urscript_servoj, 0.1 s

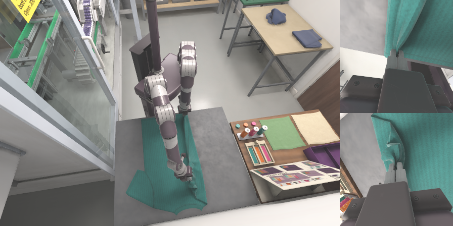R joints 40 44 42 61 51 26 -31, 494 -458 248, 41 9 -91, -73 -56 -39, 5. L joints -59 70 -12 127 149 -4 -136, 215 -56 190, -3 14 -99, -73 -68 -7, 5. Torso joints 854. Base. Camera 512 -666 1302, -30 42 -85, 82 57 -1
servoj([0.7006, 0.7660, 0.7415, 1.0643, 0.8892, 0.4482, -0.5358]) # right
rq_move(240) # right
servoj([-1.0367, 1.2131, -0.2172, 2.2143, 2.5929, -0.0742, -2.3671]) # left
rq_move(242) # left
set_torso([0.854])
set_base([0.000, 0.000, 0.0000])

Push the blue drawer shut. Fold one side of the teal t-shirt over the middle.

servoj([0.7411, 0.7849, 0.7879, 1.0211, 0.9634, 0.4550, -0.6086]) # right
rq_move(236) # right
servoj([-1.0503, 1.2296, -0.2173, 2.1920, 2.7590, -0.0896, -2.5203]) # left
rq_move(237) # left
